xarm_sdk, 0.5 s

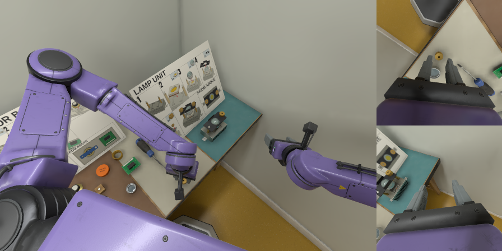R 500 -188 143, 76 10 -64, 13 -99 0, 62. L 294 99 55, 0 0 -100, -7 100 0, 34. Base. Head 18 56. Camera 118 22 674, 53 17 -83, 31 -95 0
right.set_servo_cartesian([499.7, -187.5, 142.7, -179.8, -50.1, 7.3])
right.set_gripper_position(561)
left.set_servo_cartesian([293.6, 99.1, 55.1, -180.0, -0.1, -176.0])
left.set_gripper_position(312)
base.move(0.0, 0.0, 0.0)
head.move(18.1, 55.9)

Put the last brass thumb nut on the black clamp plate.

right.set_servo_cartesian([499.7, -187.6, 142.6, -179.8, -50.1, 7.3])
left.set_servo_cartesian([293.8, 98.7, 31.6, -179.9, -0.1, -176.0])
